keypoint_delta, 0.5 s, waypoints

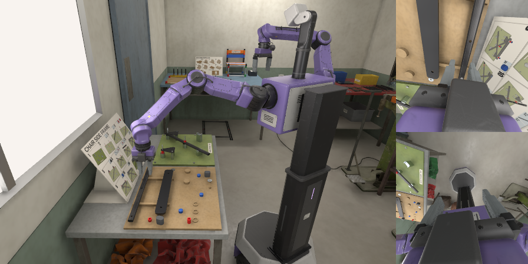R 388 238 1455, 0 100 0, 88 0 47, 94. L -236 611 901, 0 100 0, -100 0 1, 34. Base. Camera 702, 0 41 91, 100 -1 0

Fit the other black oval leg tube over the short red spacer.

R500500500 L486525397499500500499501500 B500500500
